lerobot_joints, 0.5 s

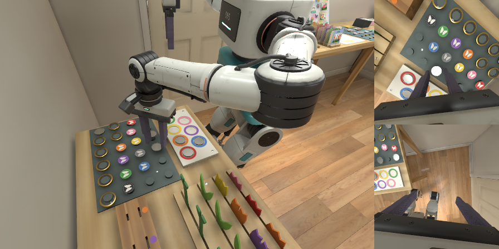R joints 116 40 -88 117 -64 97 -101, 348 -134 1030, 0 0 -100, 0 -100 0, 128. L joints 95 59 -103 109 -90 81 -69, 431 285 843, 0 0 -100, 88 -47 0, 45. Torso joints 310. Base. Camera 398 703 1285, -12 -74 -67, -99 14 2
{"right_j1.pos": 115.9, "right_j2.pos": 39.6, "right_j3.pos": -88.3, "right_j4.pos": 117.3, "right_j5.pos": -63.8, "right_j6.pos": 96.6, "right_j7.pos": -100.5, "right_grip.pos": 100, "left_j1.pos": 95.3, "left_j2.pos": 59.5, "left_j3.pos": -102.7, "left_j4.pos": 109.2, "left_j5.pos": -90.0, "left_j6.pos": 81.4, "left_j7.pos": -68.6, "left_grip.pos": 35, "t1.pos": 310.4, "forward.pos": 0.0, "left.pos": 0.0, "turn_left.pos": 0.0}

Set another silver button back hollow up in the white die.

{"right_j1.pos": 115.9, "right_j2.pos": 39.7, "right_j3.pos": -88.3, "right_j4.pos": 117.3, "right_j5.pos": -63.8, "right_j6.pos": 96.6, "right_j7.pos": -100.5, "right_grip.pos": 100, "left_j1.pos": 93.6, "left_j2.pos": 59.2, "left_j3.pos": -103.2, "left_j4.pos": 109.0, "left_j5.pos": -91.4, "left_j6.pos": 79.8, "left_j7.pos": -68.4, "left_grip.pos": 35, "t1.pos": 310.3, "forward.pos": -0.1, "left.pos": 0.0, "turn_left.pos": 0.0}
